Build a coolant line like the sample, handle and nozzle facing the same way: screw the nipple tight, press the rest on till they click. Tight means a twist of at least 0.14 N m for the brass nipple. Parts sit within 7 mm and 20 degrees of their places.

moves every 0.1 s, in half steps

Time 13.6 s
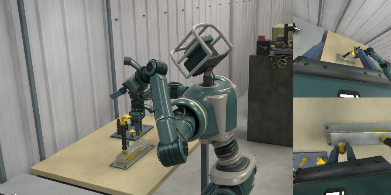C516 R482676682499600500474500403023e532633737 L472588585433545559553472580110e518621506

R499516493
R500506497
hold
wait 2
R501502502
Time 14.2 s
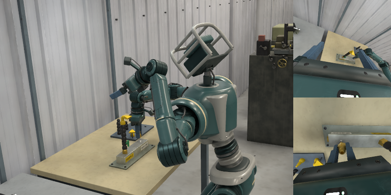C516 R482678681499600500476500403023e531634737 L472588585433545559553472580110e518621506

R504506502
R504508502
R504510502
R503510500
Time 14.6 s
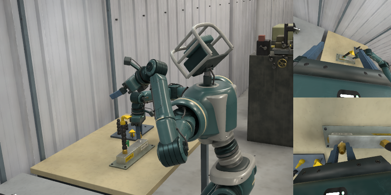C516 R483679681499600500476500403023e532635737 L472588585433545559553472580110e518621506

R503510500
R500510500
R500510500
R500510500
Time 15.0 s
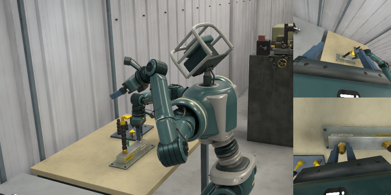C516 R483682681499600500476500403023e532636737 L472588585433545559553472580110e518621506

R500510500
R500510500
R500510500
R500510500
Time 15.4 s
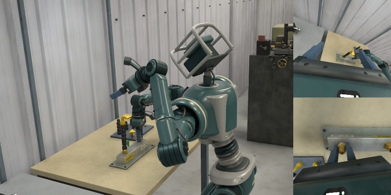C516 R483684681499600500476500403023e533637737 L472588585433545559553472580110e518621506

R500510500
R500500500
hold
hold
